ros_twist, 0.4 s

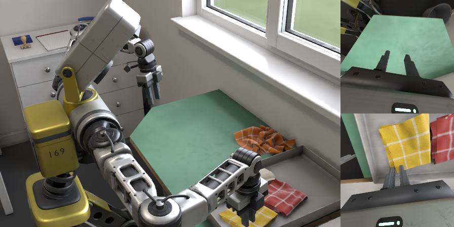R 356 -425 56, 10 2 -99, 97 21 10, 14. L 362 222 132, 7 -12 -99, 82 57 -1, 41. Base. Camera -151 -1078 875, 35 79 -50, 90 -43 -5

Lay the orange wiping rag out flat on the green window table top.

right_twist: {linear: {x: 0.053, y: 0.003, z: 0.047}, angular: {x: 0.00, y: 0.00, z: 0.00}}
right_gripper: {position: 0.014}
left_twist: {linear: {x: 0.000, y: 0.000, z: 0.000}, angular: {x: 0.00, y: 0.00, z: 0.00}}
left_gripper: {position: 0.041}
cmd_vel: {linear: {x: 0.000, y: 0.000}, angular: {z: 0.000}}
